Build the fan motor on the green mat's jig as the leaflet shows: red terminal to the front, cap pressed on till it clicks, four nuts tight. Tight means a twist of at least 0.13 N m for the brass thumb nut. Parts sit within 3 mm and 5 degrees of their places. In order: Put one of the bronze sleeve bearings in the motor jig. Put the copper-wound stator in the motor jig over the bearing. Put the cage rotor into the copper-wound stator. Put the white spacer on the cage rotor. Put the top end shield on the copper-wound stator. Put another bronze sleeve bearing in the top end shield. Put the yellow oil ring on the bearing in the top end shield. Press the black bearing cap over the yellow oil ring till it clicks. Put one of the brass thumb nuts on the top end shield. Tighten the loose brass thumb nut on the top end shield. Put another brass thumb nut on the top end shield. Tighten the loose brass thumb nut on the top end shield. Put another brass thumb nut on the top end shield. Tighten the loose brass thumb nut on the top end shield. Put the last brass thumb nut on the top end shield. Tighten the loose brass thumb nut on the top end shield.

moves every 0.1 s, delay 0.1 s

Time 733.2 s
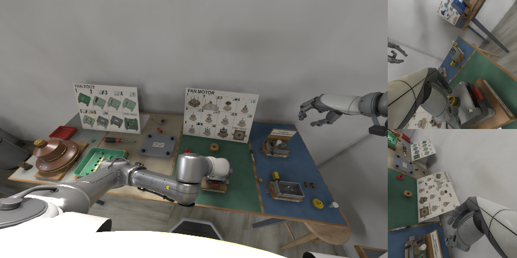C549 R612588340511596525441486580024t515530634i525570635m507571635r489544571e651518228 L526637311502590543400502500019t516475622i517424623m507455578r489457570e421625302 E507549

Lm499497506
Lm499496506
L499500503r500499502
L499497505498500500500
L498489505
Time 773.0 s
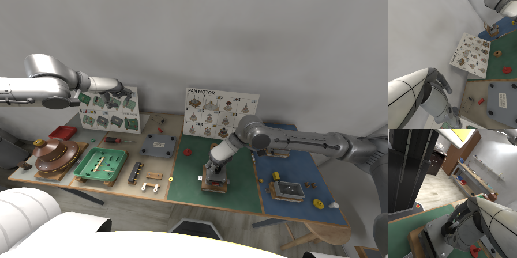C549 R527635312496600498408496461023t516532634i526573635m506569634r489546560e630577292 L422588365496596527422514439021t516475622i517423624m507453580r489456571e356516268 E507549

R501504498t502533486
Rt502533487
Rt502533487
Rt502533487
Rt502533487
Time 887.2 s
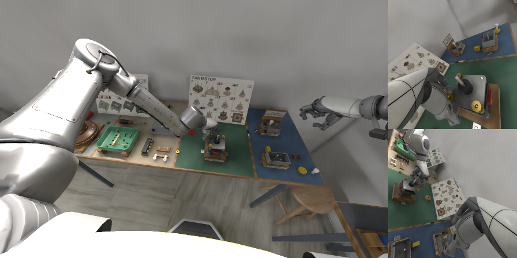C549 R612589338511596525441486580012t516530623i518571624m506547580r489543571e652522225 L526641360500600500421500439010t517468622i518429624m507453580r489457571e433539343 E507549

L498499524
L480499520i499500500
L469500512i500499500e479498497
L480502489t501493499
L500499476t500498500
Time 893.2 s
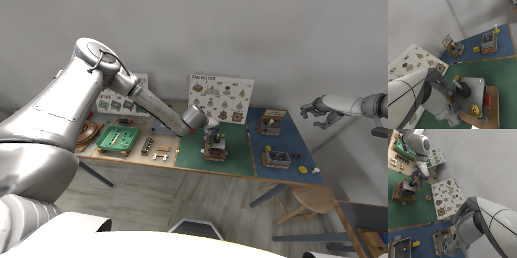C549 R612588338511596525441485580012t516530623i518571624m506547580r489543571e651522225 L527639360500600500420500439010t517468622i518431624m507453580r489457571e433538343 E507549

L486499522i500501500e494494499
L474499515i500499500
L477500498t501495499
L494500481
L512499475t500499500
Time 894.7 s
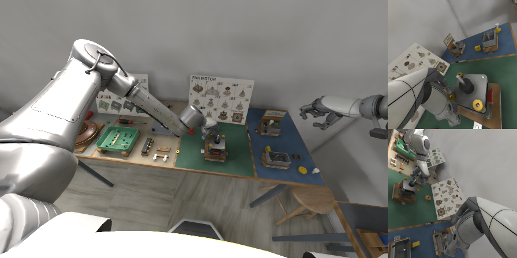C549 R612589338511596525441486580012t516530623i518571624m506547580r489543571e652522225 L525641359500600500421500439010t517468622i518429624m507453580r489457571e431540342 E507549

L504498518
L486499523i500500499
L474499515
L476500499e482499497
L494501481i500500501e496501499
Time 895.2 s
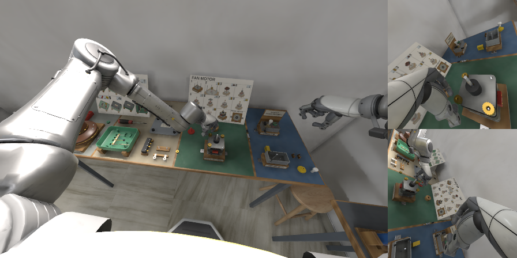C549 R612589338511596525441486580012t516530623i518571624m506547580r489543571e652522226 L520640364500600500420500439010t517468622i518431623m507453580r489457571e428538342 E507549

L512498475
L522498485i500502500
L520499501i501507498
L504499518
L486499523i500501499
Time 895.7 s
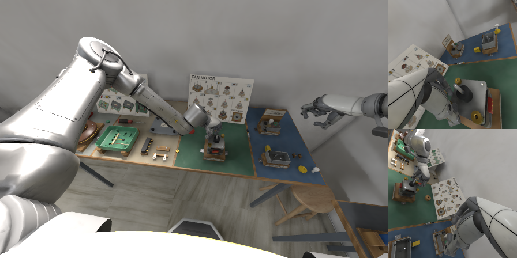C549 R612588338511596525441485580012t516530623i518571624m506547580r489543571e651522226 L527639362500600499420499440010t517468622i518431624m507453580r489457571e433538343 E507549

L474499515
L477500499
L494501481e495501500
L512499475
L522499484i500502500
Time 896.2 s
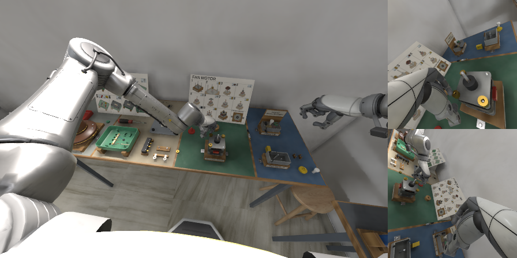C549 R613589338511596525441486580012t516530623i518571624m506547580r489543571e652522225 L523640360500600500421500439012t517468622i517426625m507453580r489457571e430539342 E507549

L520501501
L504498519
L486499523
L474499515
L474500502
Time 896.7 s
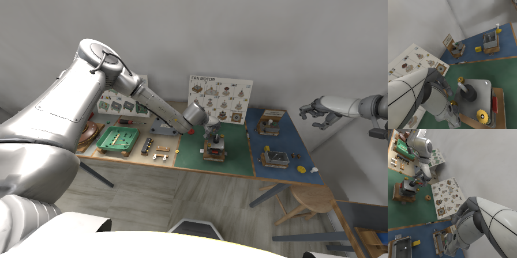C549 R612589339511596526441485580012t516530623i518571624m506547580r489543571e651522227 L522640366500600500421500439011t516469622i518431624m507453580r489457571e429539343 E507549

L493501482
L512499475e510501502
L523498484e524501503
L521499500i501507498e523499503
L504498518e509497501
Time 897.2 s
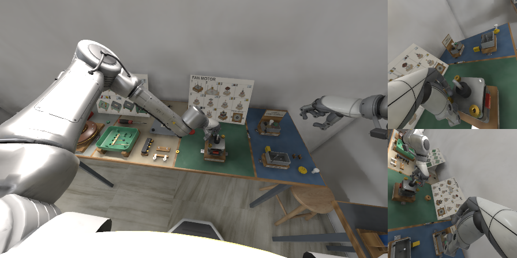C549 R612589338511596525441485580012t516530623i518571624m506547580r489543571e651522225 L527640360500600500421500439009t517468622i518430624m507453580r489457571e433539343 E507549

L486499523i500501500e495497499
L473500515
L473500505i500499500
L493501483
L512499475
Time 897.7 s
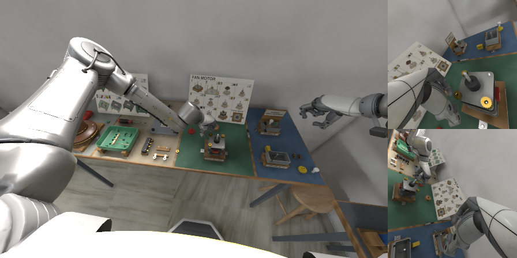C549 R612588338511596525441486580012t516530623i518571624m506547580r489543571e652522225 L521640362500600500421500439010t517468622i518429624m507453580r489457571e428539341 E507549

L522498484i500502499
L521499500i501507498
R499499498 L504498518
L487499524i500501500e496494499
L482499522
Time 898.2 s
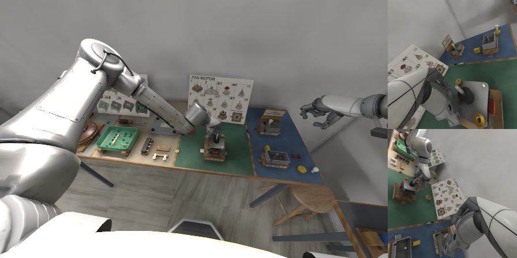C549 R612588338511596526441485580012t516530623i518571624m506547580r489543571e651522227 L526640362500600498420499440010t517468622i518431624m507453580r489457571e432539344 E507549

hold
hold
hold
hold
hold
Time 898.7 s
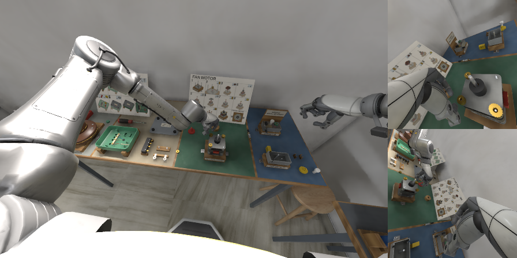C549 R612588338511596525441486580012t516530623i518571624m506547580r489543571e652521224 L524639367500600500420500439009t517468622i518431624m507453580r489457571e432537342 E507549

L499498497
L500499499
L500499499
hold
hold
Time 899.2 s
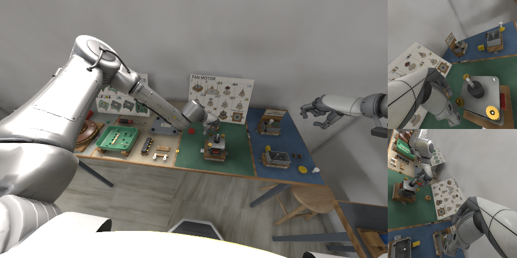C549 R612588338511596525441486580012t516530623i518571624m506547580r489543571e652522225 L524639366500600500420500439010t517468622i518431624m507453580r489457571e432537342 E507549

hold
L491499492
L485500484
L494500478
L510500476
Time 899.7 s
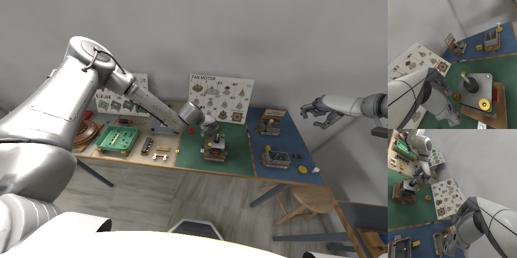C549 R612588338511596525441486580012t516530623i518571624m506547580r489543571e652522225 L521639362500600501421501439011t517468622i517428624m507453580r489457571e428538342 E507549

L520501486
L519502503
L504499519e511495501
L487499523
L476498513
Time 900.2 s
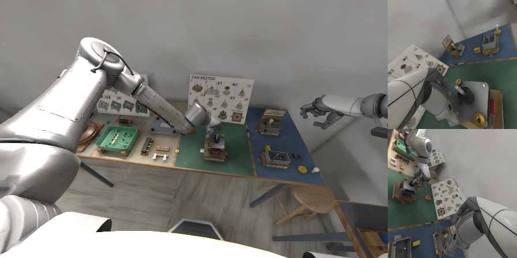C549 R612589338511596526441485580012t516530623i518571624m506547580r489543571e651522226 L527640362500600499420499440009t517467622i518431624m507453580r489457571e432538343 E507549

L471498506t500501500
L483499496t499504501
L506501480
L520501485
L522502498
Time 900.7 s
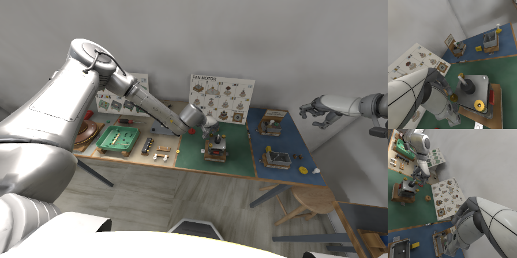C549 R613588338511596525441486580012t516530623i518571624m506547580r489543571e653522224 L525639358500600500421500439010t517468623i518429624m507453580r489457571e432539342 E507549

L507499515e512496501
L488498522e496494499
L475499513e483498498
L471499505e479499497
L483499495e490499498
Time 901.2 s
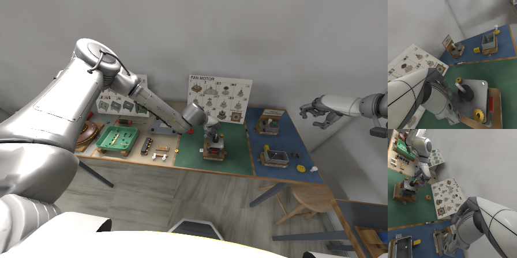C549 R612589339511596526441485580012t516530623i518571624m506547580r489543571e651523228 L521639364500600501421500439009t517468622i518431624m507453580r489457571e427539343 E507549

L508501479e509502502
L521500485
L522501498
L505500515
L488498522
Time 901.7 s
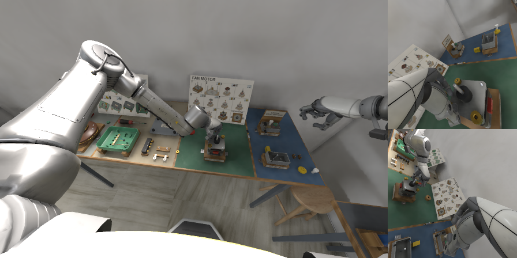C549 R612590338511596525441485580012t516530623i518571624m506547580r489543571e651522226 L527640362500600500420500440010t517468623i518431624m507453580r489457571e433539343 E507549

L481499514
L480499509
L486499506
L496499499
L504499493
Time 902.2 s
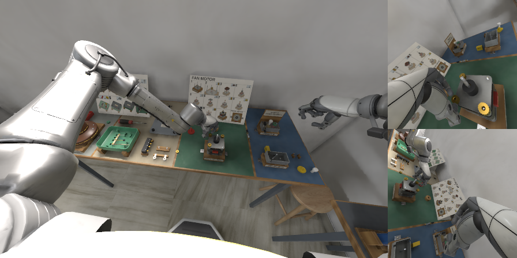C549 R612589338511596525441486580012t516530623i518571624m506547580r489543571e653523226 L523641363500600500421500439010t517468623i518431624m507453580r489457571e430540342 E507549

L504497493
hold
hold
hold
hold
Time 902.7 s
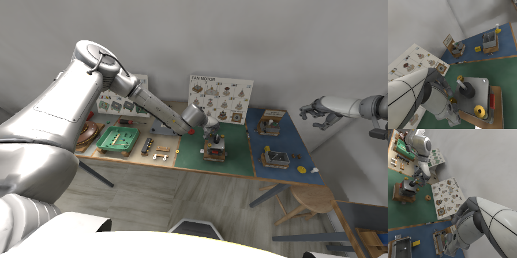C549 R612589338511596525441485580012t516530623i518571624m506547580r489543571e652522226 L524640362500600500420500440010t517468623i518431624m507453580r489457571e430540343 E507549

L498500500
L498500501
L497501502
L497501502
L497501502
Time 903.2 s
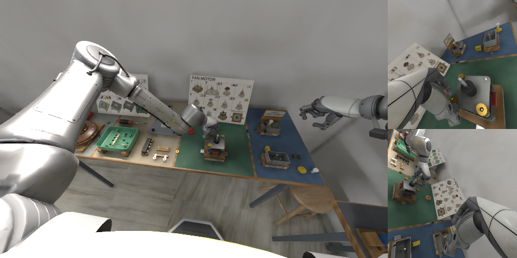C549 R612589338511596525441486580012t516530623i518571624m506547580r489543571e652522226 L523641363500600500420500439010t517468623i518431624m507453580r489457571e430540343 E507549

hold
hold
hold
L499497498500493500500t500502500i500498500e504499500
L499496498500486500500
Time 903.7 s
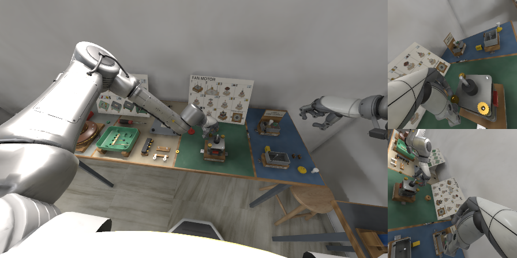C549 R612589338511596525441485580012t516530623i518571624m506547580r489543571e652522225 L523640363500600500423500437010t517468623i518430624m507453580r489457571e430540342 E507549

L499497499500483500500
L499497499500483500500
L499499499501483500500e509503502
L499499499501483500500
L500499499501483500500
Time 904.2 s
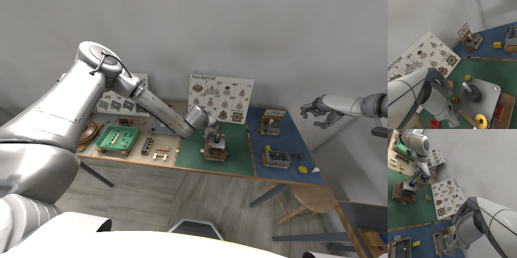C549 R612588338511596525441486580012t516530623i518571624m506547580r489543571e652522225 L523639363500600500446500416012t516470623i518429624m507453580r489457571e433541343 E507549

L499500499500483500500
L499500499500482500500
L499501498500483501500e517504501
L499501498501483501500
L499501499501484500500
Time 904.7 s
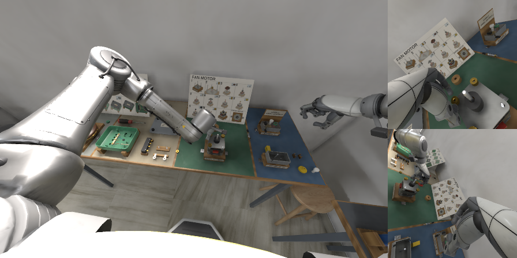C549 R612588338511596525441486580012t516530623i518571624m506547580r489543571e652522225 L523639363500600500474500403012t516470623i518429624m507453580r489457571e439543344 E507549

L499501499500490500500
L499500499
hold
hold
hold
hold
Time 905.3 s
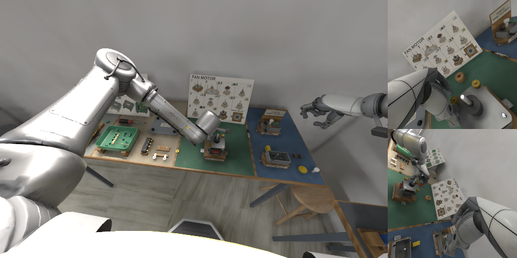C549 R612588338511596525441486580012t516530623i518571624m506547580r489543571e651522225 L523640363500600500483500401012t516470623i518429624m507453580r489457571e441545344 E507549

hold
L500499498
L500498498
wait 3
Lt501497500i500503500
Lt501494500i500505500
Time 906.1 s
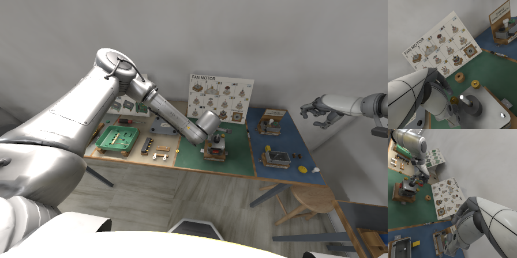C549 R612588338511596525441486580012t516530623i518571624m506547580r489543571e651522225 L523639363500600500483500401012t516469623i518429624m507453580r489457571e441545344 E507549

Li500505500
Lt500499500i501505500
Li501505500
Lt500497499i500502499
Lt502486495i502510494m500500498r500500498
